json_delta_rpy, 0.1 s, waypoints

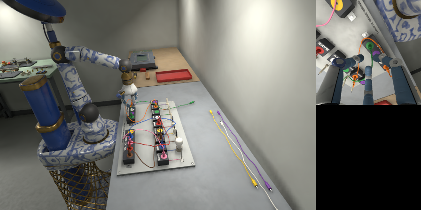R 306 43 129, 0 5 -100, -40 92 5, 26, tips 0 -21 146, 18 10 147, -19 11 146. Base. Camera 412 -934 702, 4 85 -52, 99 -9 -7

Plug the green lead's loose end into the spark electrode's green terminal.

{"arm": {"position": {"x": 65.9, "y": 18.3, "z": 46.8}, "rotation": {"roll": 14.4, "pitch": 7.8, "yaw": -33.1}, "grip": 0.18, "thumb": {"thumb_x": 0.0, "thumb_y": 0.1, "thumb_z": 0.2}, "index": {"index_x": 0.1, "index_y": -0.1, "index_z": -0.1}, "middle": {"middle_x": 1.6, "middle_y": -0.6, "middle_z": 0.0}}, "base": {"forward": -0.3, "left": 0.2, "turn_left": 0.0}}
